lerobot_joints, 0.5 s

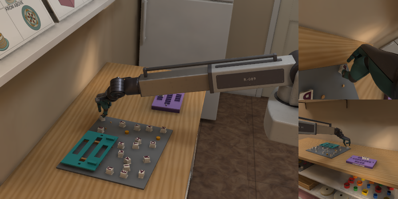R joints -14 77 264 -42 -55 70, 869 105 847, 9 -8 -99, 78 -61 12, 13, tips 15 26 122, 15 72 123, 6 36 87, -9 31 78, -18 32 70. Torso joints 699. Base. Camera 109 1528 1753, 31 -83 -46, -93 -37 5
{"j1.pos": -14.0, "j2.pos": 77.1, "j3.pos": 264.5, "j4.pos": -42.1, "j5.pos": -54.9, "j6.pos": 70.4, "grip.pos": 14, "thumb_x.pos": 15.0, "thumb_y.pos": 26.1, "thumb_z.pos": 121.5, "index_x.pos": 14.8, "index_y.pos": 71.7, "index_z.pos": 122.7, "middle_x.pos": 6.4, "middle_y.pos": 36.1, "middle_z.pos": 86.8, "ring_x.pos": -8.9, "ring_y.pos": 31.3, "ring_z.pos": 78.5, "little_x.pos": -17.9, "little_y.pos": 31.9, "little_z.pos": 69.8, "t1.pos": 699.3, "forward.pos": 0.0, "left.pos": 0.0, "turn_left.pos": 0.0}

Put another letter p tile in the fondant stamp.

{"j1.pos": -14.1, "j2.pos": 75.8, "j3.pos": 265.7, "j4.pos": -42.8, "j5.pos": -54.0, "j6.pos": 71.5, "grip.pos": 5, "thumb_x.pos": 15.1, "thumb_y.pos": 31.9, "thumb_z.pos": 121.8, "index_x.pos": 15.1, "index_y.pos": 66.7, "index_z.pos": 122.7, "middle_x.pos": 6.3, "middle_y.pos": 35.7, "middle_z.pos": 86.8, "ring_x.pos": -9.0, "ring_y.pos": 31.1, "ring_z.pos": 77.8, "little_x.pos": -17.7, "little_y.pos": 32.0, "little_z.pos": 69.9, "t1.pos": 699.3, "forward.pos": 0.0, "left.pos": 0.0, "turn_left.pos": 0.0}
